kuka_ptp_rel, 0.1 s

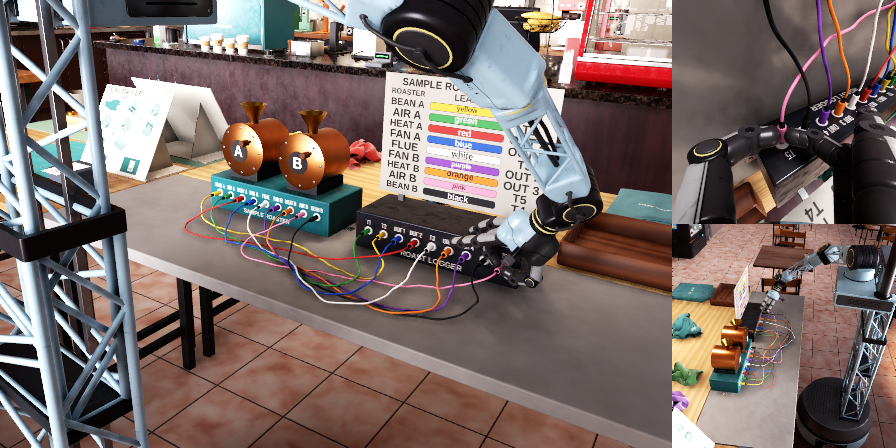R joints 69 105 51 57 -31 48 -133, 685 -389 55, 30 53 -79, -5 84 54, 3, tips 0 -16 159, 30 103 174, 0 10 161, -30 95 176. Torso joints 826. Base. Camera -430 -820 586, 73 58 -36, 62 -78 3

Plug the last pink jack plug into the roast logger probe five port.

PTP_REL {A1 -0.16, A2 0.04, A3 0.04, A4 -0.17, A5 0.04, A6 0.04, A7 0.03}
GRIP(0.0)
SET_middle({middle_x 0.0, middle_y -1.0, middle_z -1.0})
